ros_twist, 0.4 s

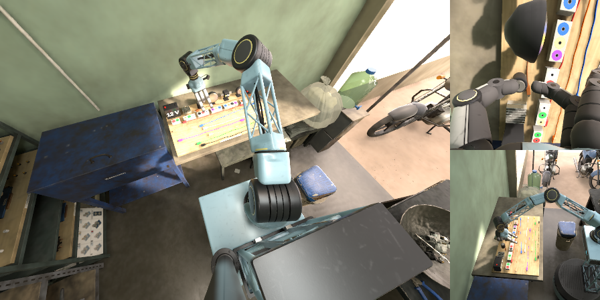R 893 50 98, -1 -14 -99, -99 -13 3, 21, tips 0 -23 158, 30 120 161, 0 21 160, -30 122 159. Camera 4 181 848, 49 -17 -86, -33 -94 0

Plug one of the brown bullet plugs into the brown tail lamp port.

twist: {linear: {x: 0.008, y: -0.039, z: -0.045}, angular: {x: -0.09, y: -0.09, z: -0.17}}
gripper: {position: 0.021}
thumb: {thumb_x: 0.000, thumb_y: 0.000, thumb_z: 0.000}
index: {index_x: 0.000, index_y: 0.000, index_z: 0.000}
middle: {middle_x: 0.000, middle_y: 0.000, middle_z: 0.000}
ring: {ring_x: 0.000, ring_y: 0.000, ring_z: 0.000}
